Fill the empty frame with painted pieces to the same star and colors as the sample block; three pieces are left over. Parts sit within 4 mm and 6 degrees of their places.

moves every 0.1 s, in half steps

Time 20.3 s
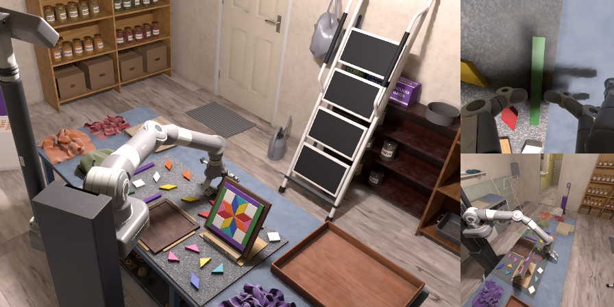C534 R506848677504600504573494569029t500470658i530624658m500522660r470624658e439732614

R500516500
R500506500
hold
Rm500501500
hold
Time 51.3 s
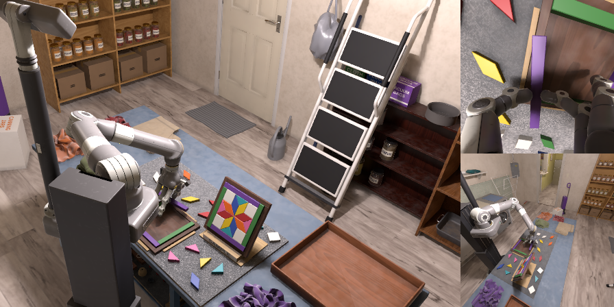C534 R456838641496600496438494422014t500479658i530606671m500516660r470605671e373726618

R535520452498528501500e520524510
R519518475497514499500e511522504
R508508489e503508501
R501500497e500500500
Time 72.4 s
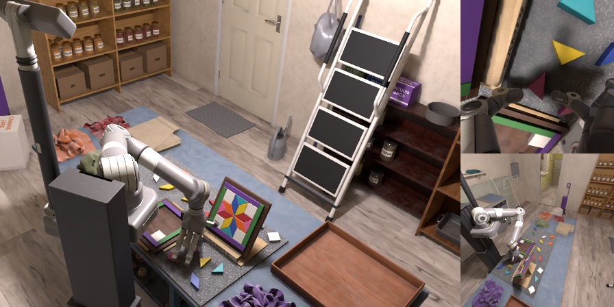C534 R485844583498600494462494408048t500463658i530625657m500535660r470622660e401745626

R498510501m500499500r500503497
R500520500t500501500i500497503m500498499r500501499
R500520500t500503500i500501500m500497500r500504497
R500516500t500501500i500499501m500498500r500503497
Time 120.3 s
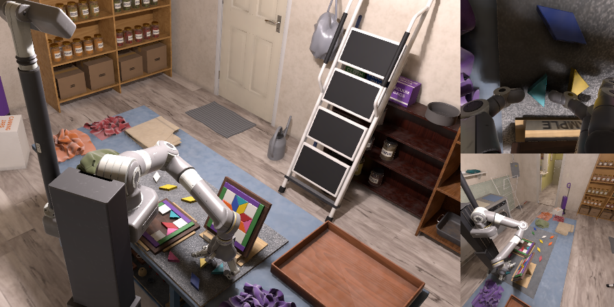C534 R513849553496600504425494566041t500466658i530622659m500530660r470618663e450759621

Rt500506500m500495500
Rt500506500m500495500
Rm500495500
Rt500504500m500495500
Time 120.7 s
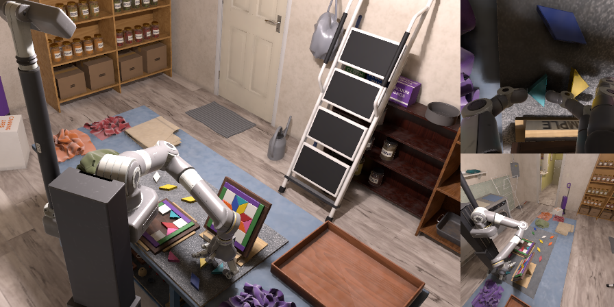C534 R513849553496600504425494566029t500471658i530619662m500524660r470624658e450758621

Rt500503500m500495500
Rt500503500m500495500
Rt500500499m500498499
Ri500502498m500497498r500497502
R500500500t500502499i500501500m500495498r500495504
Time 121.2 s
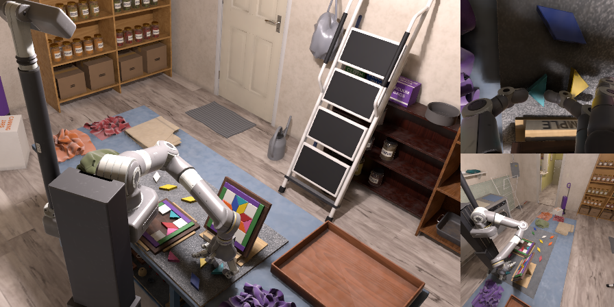C534 R513849553496600504425494566027t500472658i530619662m500522660r470623658e450758621

R500496500i500499500r500495504
R500490500t500503499i500499500r500499501
R500482500i500496503r500501499
R500466500i500494505
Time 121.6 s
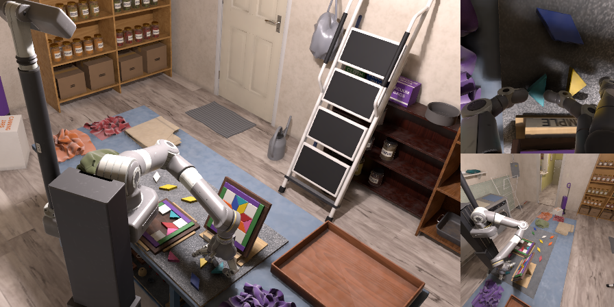C534 R513846553496600504425494566026t500472658i530617663m500521661r470616664e451757621

R497452504500498500500
R485460519500490500500r500498501
R468476535500480500500i500499500r500496503
R447482556498466501500e416480525
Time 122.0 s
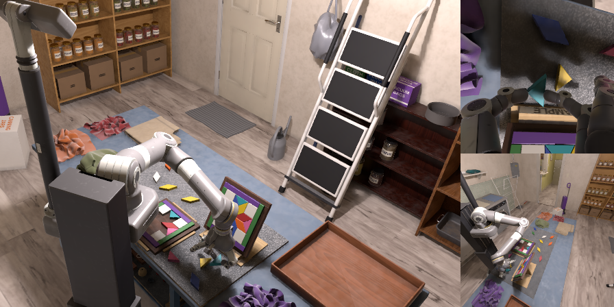C534 R510838557496600504420494560026t500472658i530611668m500521661r470615665e446750625

R429484574498456501500r500496503e385476524
R419486577501450502500i500499500r500498501e372472519
R416488574501450502500
R413492568501450502500
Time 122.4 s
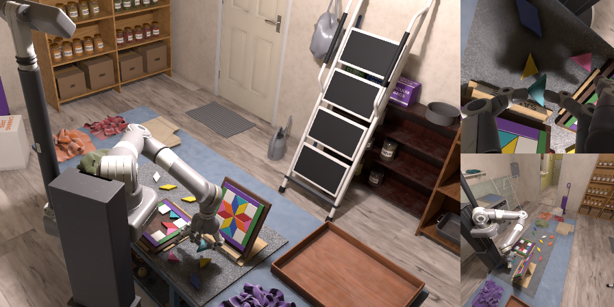C534 R493835574495600501404495527026t500472658i530610667m500521661r470611668e418744629

R410496566501450502500m500496498r500499500e369470485
R408498562501450502500e364478472
R406502558501450502500
R404504555501450502500
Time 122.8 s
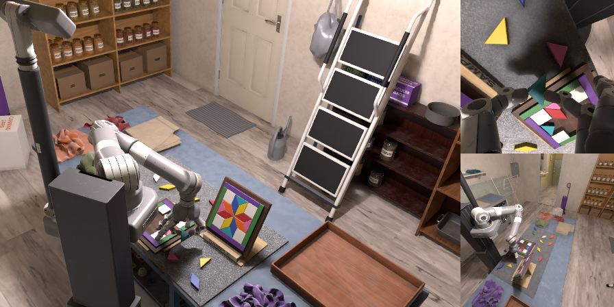C534 R475834587495600499400495493026t500472658i530610667m500521661r470610668e387738623

R402506549498450501500e376476435
R400508546500450500500e381482424
R398512542501452502500e390480420
R401514534501454502500e406484416
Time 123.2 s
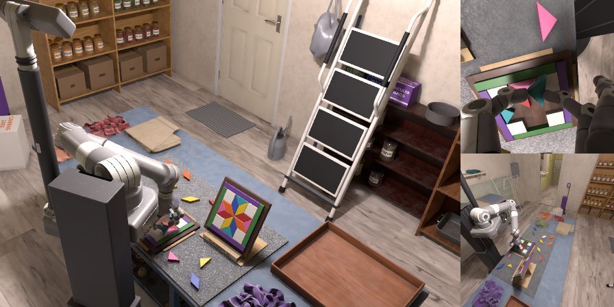C534 R449836599495600497413494451026t500472658i530610667m500521661r470610668e360734607

R408516531501458502500e427486422
R434520520501470502500e451494444
R461522512501484502500e475508466
R483514506501492502500e490508485
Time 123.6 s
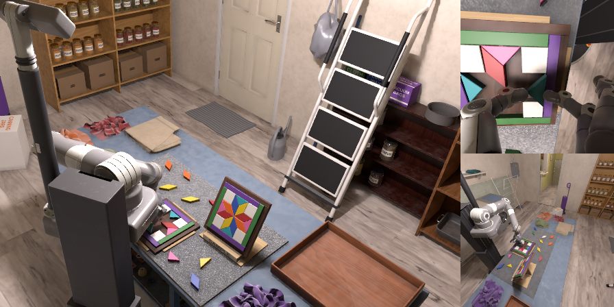C534 R434841604496600496427494432026t500472658i530610667m500521661r470610668e347733593

Re496500497
hold
hold
hold
R500502500
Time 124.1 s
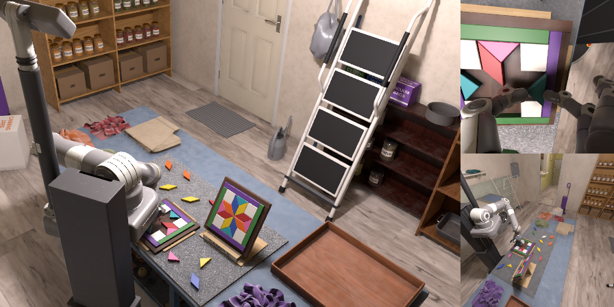C534 R434841604495600496428494431026t500472658i530610667m500521661r470610668e347733592

R500504500t500502499i500501500r500501500
R500506500500498500500i500502499r500502499
R500508500i500502499r500502499
R500510500i500502499r500502499
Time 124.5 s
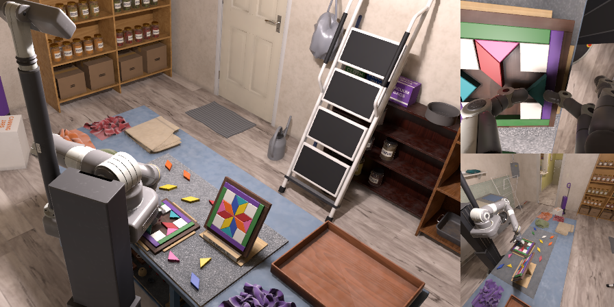C534 R433843604495600496429494430026t500472658i530612667m500521661r470612667e347734592

R500510500r500502499
R499510498500502500500i500502499m500497498
R499508498r500501499
R499504498
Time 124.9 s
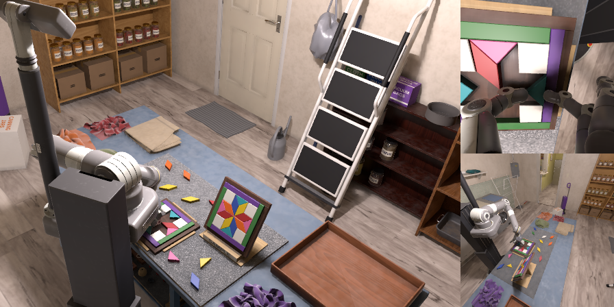C534 R433845604495600496428494431026t500472658i530615665m500521660r470614666e347735592

R500502500r500501499
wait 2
Rt500501500
R500498500m500499500
R500494500t500499500m500501500
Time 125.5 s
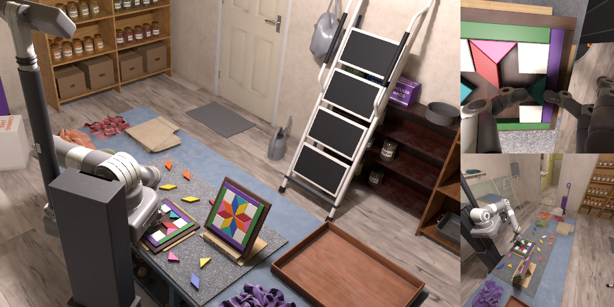C534 R433845604495600496428494431027t500472659i530615665m500521660r470614665e347735592

R500492500t500498500m500503500
R499486498t500496500m500504500
R496480502500498500500t500491500i500504497m500511500r500504497
R487478519500490500500t500494500i500507494r500507495
